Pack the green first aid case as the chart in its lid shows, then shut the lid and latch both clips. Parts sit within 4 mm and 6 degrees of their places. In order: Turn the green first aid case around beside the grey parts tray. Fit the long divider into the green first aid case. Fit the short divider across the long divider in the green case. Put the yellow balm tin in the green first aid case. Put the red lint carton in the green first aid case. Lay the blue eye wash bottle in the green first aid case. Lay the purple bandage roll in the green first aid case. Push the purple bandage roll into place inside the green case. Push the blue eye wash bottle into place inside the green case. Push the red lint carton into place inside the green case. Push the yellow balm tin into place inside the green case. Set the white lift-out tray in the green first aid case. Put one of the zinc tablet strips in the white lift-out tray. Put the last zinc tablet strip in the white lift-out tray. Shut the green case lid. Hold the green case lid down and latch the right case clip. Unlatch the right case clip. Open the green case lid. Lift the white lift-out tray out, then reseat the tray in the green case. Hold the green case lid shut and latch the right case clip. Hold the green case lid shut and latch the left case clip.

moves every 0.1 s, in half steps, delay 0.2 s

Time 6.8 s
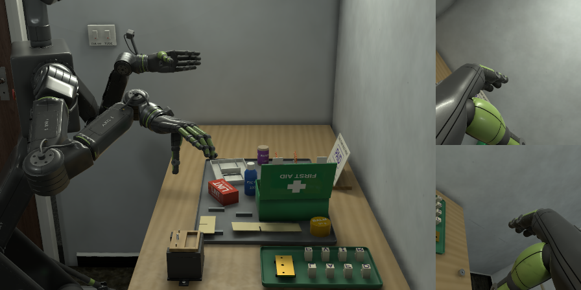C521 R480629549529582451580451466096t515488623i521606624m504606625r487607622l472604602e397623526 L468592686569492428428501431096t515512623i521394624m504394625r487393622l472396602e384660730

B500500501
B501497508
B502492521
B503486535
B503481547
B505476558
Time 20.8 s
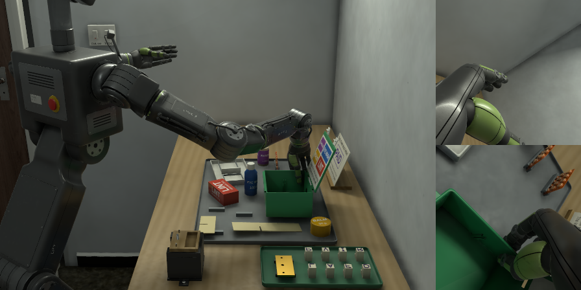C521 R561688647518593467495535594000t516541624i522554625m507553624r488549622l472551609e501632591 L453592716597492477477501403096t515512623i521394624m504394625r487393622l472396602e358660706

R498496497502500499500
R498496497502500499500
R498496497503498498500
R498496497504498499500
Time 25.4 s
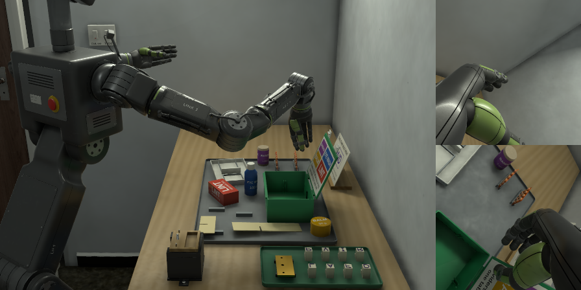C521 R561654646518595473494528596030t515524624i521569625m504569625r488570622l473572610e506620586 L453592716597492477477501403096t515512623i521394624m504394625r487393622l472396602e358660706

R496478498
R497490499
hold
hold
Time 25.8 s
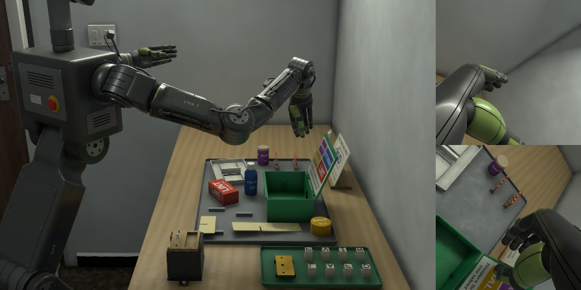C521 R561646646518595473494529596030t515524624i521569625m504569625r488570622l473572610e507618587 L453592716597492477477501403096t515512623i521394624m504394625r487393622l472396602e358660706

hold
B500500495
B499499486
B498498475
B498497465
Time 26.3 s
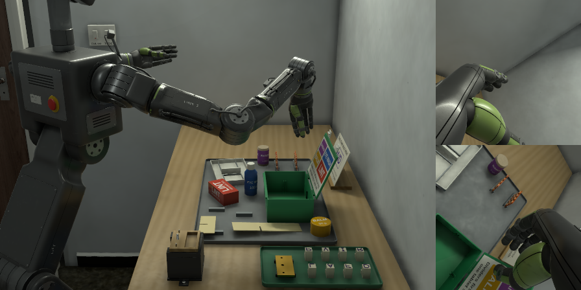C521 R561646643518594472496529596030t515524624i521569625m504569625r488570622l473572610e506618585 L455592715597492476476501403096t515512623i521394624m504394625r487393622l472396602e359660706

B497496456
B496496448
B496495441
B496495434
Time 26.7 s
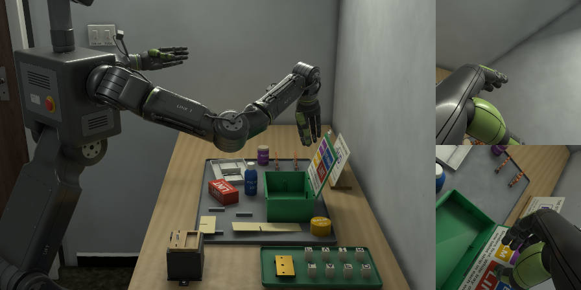C521 R563646618514595470508529595030t515524624i521569625m504569625r488570622l473572610e501618567 L466592702593492464464501407096t515512623i521394624m504394625r487393622l472396602e371660706

B495495429
B495495424
B495494422
B495493419
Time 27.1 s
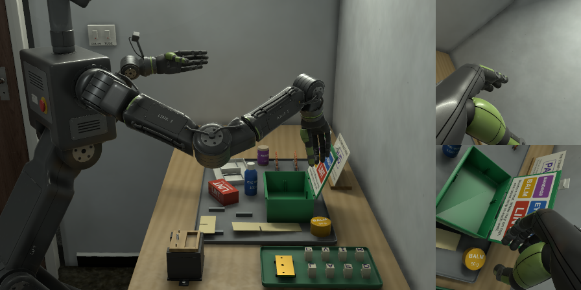C521 R558646577507595468528529592030t515524624i521569625m504569625r488570622l473572610e487618541 L481592680583492445445501417096t515512623i521394624m504394625r487393622l472396602e389660704

B494494419
B494494421
B495494423
B495494426
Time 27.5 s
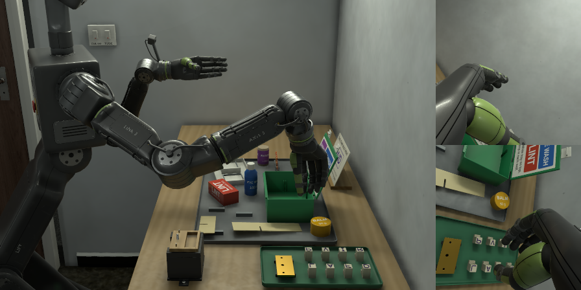C521 R542646532499595468550528582030t515524624i521569625m504569625r488570622l473572610e464618515 L493592651567492426426501432096t515512623i521394624m504394625r487393622l472396602e408660697

B495495431
B496495437
B497496444
B497496453
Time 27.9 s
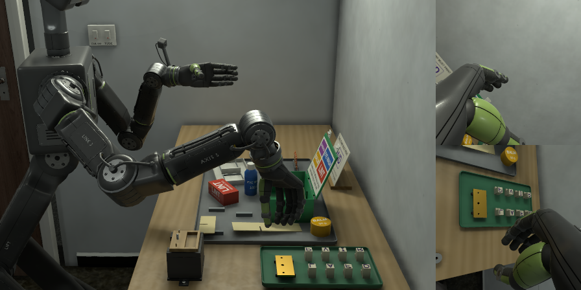C521 R520646498493595468566528570030t515524624i521569625m504569625r488570622l473572610e440618497 L496592624550492414414501449096t515512623i521394624m504394625r487393622l472396602e424660687

B497497461
B498498470
B499499480
B499499491
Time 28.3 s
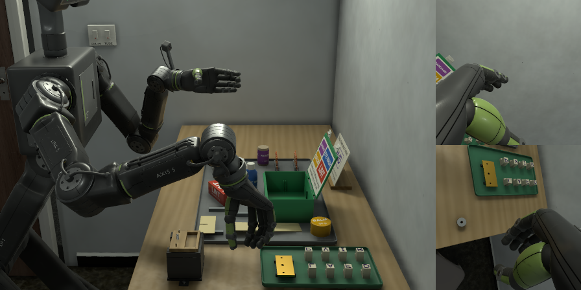C521 R504646480489595470574528561030t515524624i521569625m504569625r488570622l473572610e424618489 L496592609539492408408501460096t515512623i521394624m504394625r487393622l472396602e431660680

hold
hold
hold
hold
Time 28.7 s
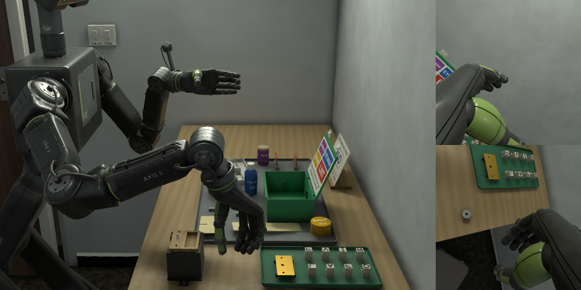C521 R502646478488595470575529560030t515524624i521569625m504569625r488570622l473572610e422618488 L496592607538492408408501462096t515512623i521394624m504394625r487393622l472396602e432660678

Ri500501500
Rt499495501i500507501m500504501r500498499l500499500
Rt499483502i501520502m500514502r501484490l501491497
Rt500471500i502527501m501527502r502473473l505474485
Rt500469498i502526499m502531500r502473455l506469467
Ri502517497m502524498r502487458l504477455
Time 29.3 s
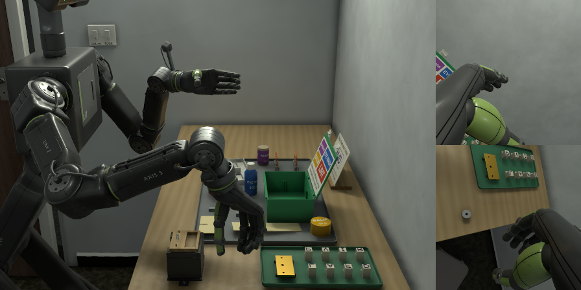C521 R502646478488595470575529560061t514509626i522588628m504582627r488554611l475561606e422618488 L495592607538492408408501462096t515512623i521394624m504394625r487393622l472396602e432660678

Ri501509497r501497472
hold
Rr500500495l500501496
Rr500500498l501500499
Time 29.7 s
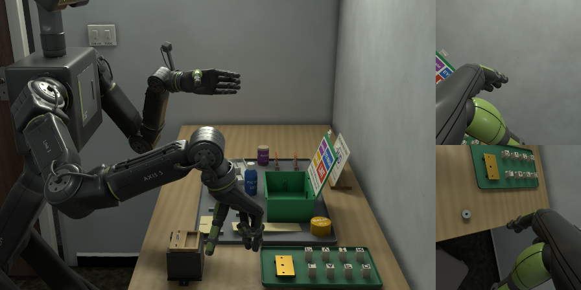C521 R502646478488595470575529560096t515488623i524602626m506606625r490540568l478538562e422618488 L495592607538492408408501462096t515512623i521394624m504394625r487393622l472396602e432660678

Rl501501499
R498498508500498500500t500512501i500494499m500491500
R501504523502494499500t500516501i500491499m500487500
R504512543504490499500t500515501i500491500m500488500
R511520567504484499500t500512500i500490500m500488500
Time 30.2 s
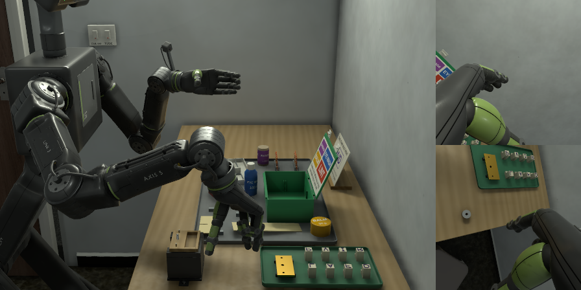C521 R502646479489595470574528561091t515494624i523598626m506602625r490540566l479539560e422619489 L495592607538492408408501462096t515512623i521394624m504394625r487393622l472396602e432660678

R514528587507478500500t500512500i500487500m500488500
R515534598507476500500t500506500i500489500m500488500
R514534605509474499500t500505500i500496500m500495500
R516534607510474501500t500503500i500497500m500495500
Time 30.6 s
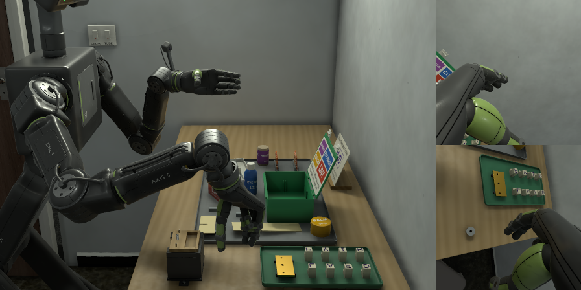C521 R504652494493596473565525571059t515511624i523584626m506586625r490540566l479539560e425624492 L495592607538492408408501462096t515512623i521394624m504394625r487393622l472396602e432660678

R516534604510474501500t501507500i500496500r500500499l500500499
R516534604509474499500t500499500i500499500m500499500r499500500
R516536604509474499500t500499500i500499500m500499500r499500500
R514536605510474501500t500498500i500501500r500500501
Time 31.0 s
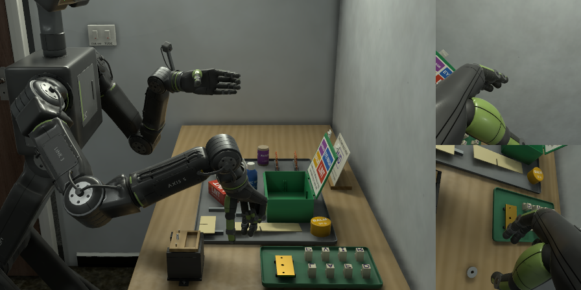C521 R508660517497598478550520584048t515516624i523579626m506580625r490540566l479539560e430631500 L495592607538492408408501462096t515512623i521394624m504394625r487393622l472396602e432660678

R516536604510474501500
R516534604511474498500
R516534604511474498500
R516534604509474499500
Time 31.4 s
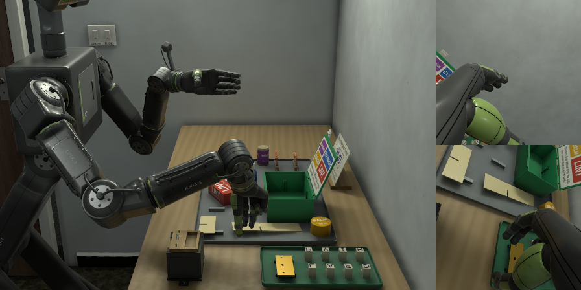C521 R512668540501599485532514594050t515514624i523579626m506579625r490540566l479539559e437636510 L495592607538492408408501462096t515512623i521394624m504394625r487393622l472396602e432660678

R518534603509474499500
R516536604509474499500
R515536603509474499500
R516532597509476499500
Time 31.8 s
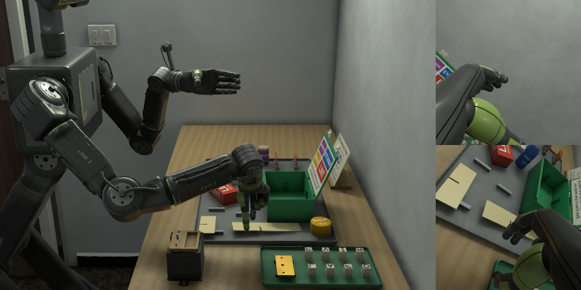C521 R515677563503600492513508599050t515514624i523579626m506579625r490540566l479539559e444639524 L495592607538492408408501462096t515512623i521394624m504394625r487393622l472396602e432660678

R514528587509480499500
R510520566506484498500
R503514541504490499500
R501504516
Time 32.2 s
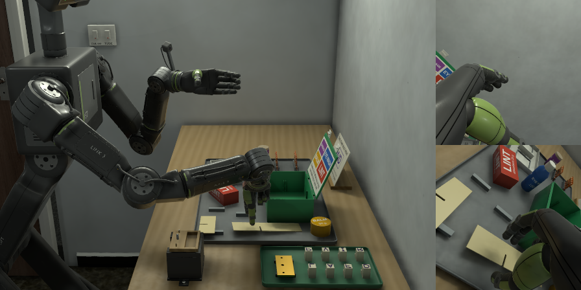C521 R519684583504600499496501600050t515514624i523579626m506579625r490540566l479539559e451638538 L496592607538492408408501462096t515512623i521394624m504394625r487393622l472396602e432660678

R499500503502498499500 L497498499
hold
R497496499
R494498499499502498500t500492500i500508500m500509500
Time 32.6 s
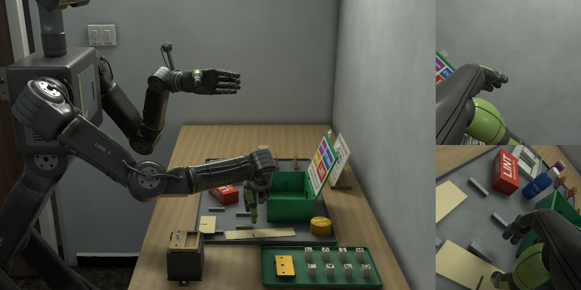C521 R519685587504600500492500600050t515514624i523579626m506579625r490540566l479539559e452638540 L495592607538492408408501462096t515512623i521394624m504394625r487393622l472396602e432660678

R484506494498502494500t500484500i500516500m500516500
R473512492497500492500
R469516489498500489500
R469516489498500489500
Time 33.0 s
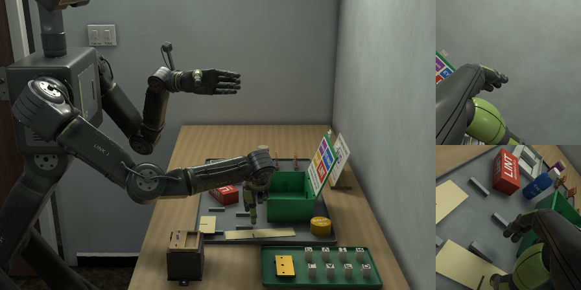C521 R517686586507600500492501600071t515504625i524590626m506590625r490540566l479539559e448641537 L496592607538492408408501462096t515512623i521394624m504394625r487393622l472396602e432660678

R477510491499500491500
R486504497
R492502498499500498500
R492502498499500498500
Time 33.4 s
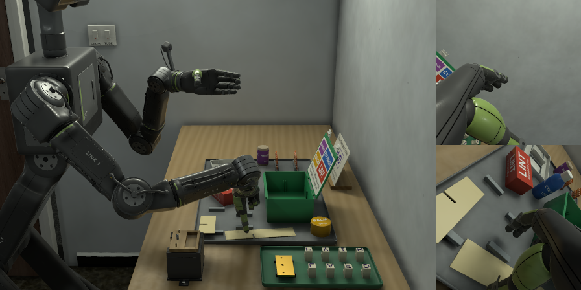C521 R512689584514599499492502600082t515498624i523595626m506595625r490540566l479539559e442646532 L495592607538492408408501462096t515512623i521394624m504394625r487393622l472396602e432660678

hold
hold
R497498499
hold
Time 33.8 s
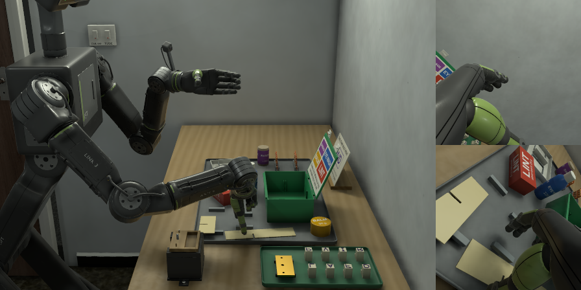C521 R511690584515599498493503600082t515498624i523595626m506595625r490540566l479539559e441647531 L495592607538492408408501462096t515512623i521394624m504394625r487393622l472396602e432660678

R498498501
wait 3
R498496501e501506494 Le512504497
Re503512493 L498496501e520508494
Re504518495 Le525510491
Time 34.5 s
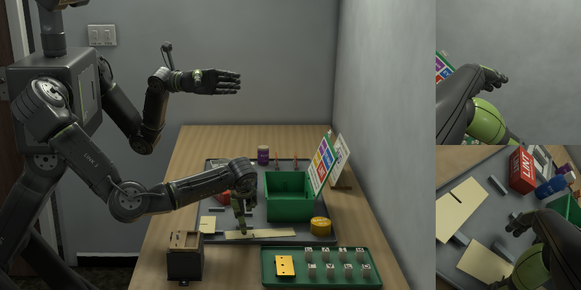C521 R511690584515599498493503600082t515498624i523595626m506595625r490540566l479539559e441647531 L495592607538492408408501462096t515512623i521394624m504394625r487393622l472396602e433661678

Re505520497 Le529510490
Re506524494 Le534512490
Re507526493 Le536512489
Re508528494 Le536512486
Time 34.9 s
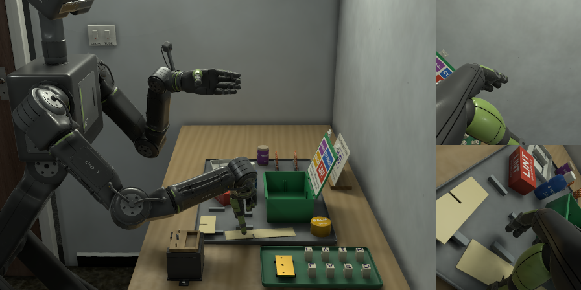C521 R511690584515599498493503600082t515498624i523595626m506595625r490540566l479539559e442652530 L496592607538492408408501462096t515512623i521394624m504394625r487393622l472396602e439663676

Re509530496 Le538510485
Re509530496 Le539510486
Re509528496 Le536508486
Re511528498 Le533506485
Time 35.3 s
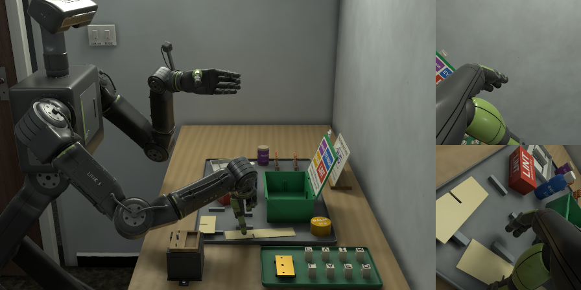C521 R511690584515599498493503600082t515498624i523595626m506595625r490540566l479539559e444658529 L495592607538492408408501462096t515512623i521394624m504394625r487393622l472396602e447666673

Re511526498 Le532506486
Re509524499 Le528504488
R498498501499500498500e509520499 Le523504492
R498498501e507518500 Le519504492
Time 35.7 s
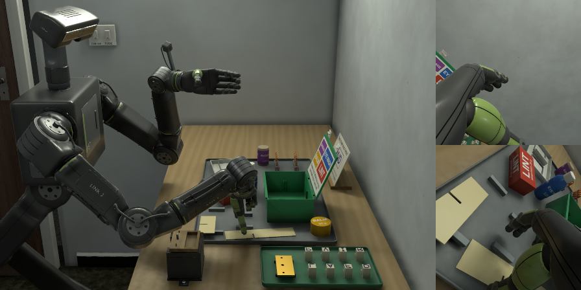C521 R511690584515599498493503600082t515498624i523595626m506595625r490540566l479539559e446664528 L496592607538492408408501462096t515512623i521394624m504394625r487393622l472396602e454667670

R497498499500500500500e507514500 Le514504493
Re506510501
L497500499
hold
